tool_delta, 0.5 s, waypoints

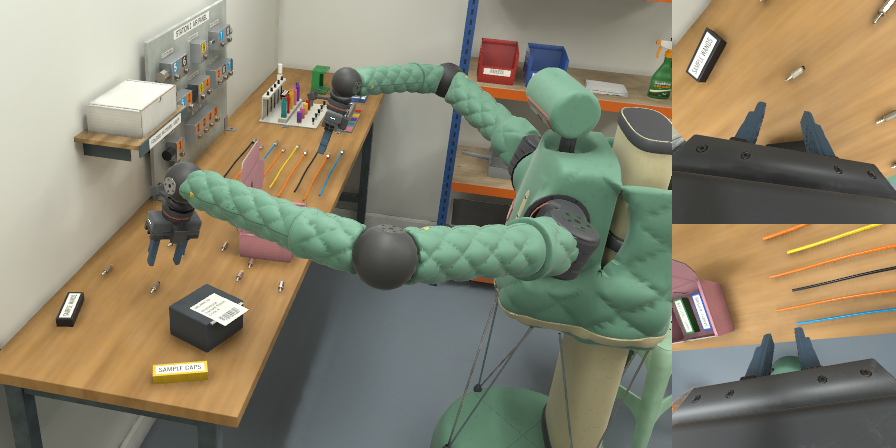R 11 830 2060, -28 95 -13, 12 17 98, 30. L -335 874 1450, -27 96 7, 84 20 51, 50. Base. Camera 990, 3 46 89, 100 -6 0

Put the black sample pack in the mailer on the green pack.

R500500500 L517324557507516554500 B500500500
